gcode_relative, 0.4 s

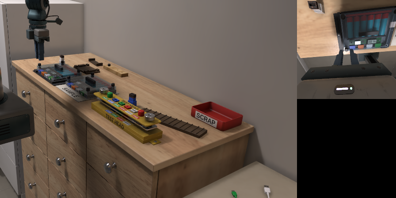R 418 362 971, 0 0 -100, -7 -100 0, 22. Base. Camera -175 -922 1336, 65 67 -36, 74 -67 7

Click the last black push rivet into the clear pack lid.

G91 G1 X65.2 Y-21.7 Z11.8 A0.1 B-0.1 C-0.6 S25.5
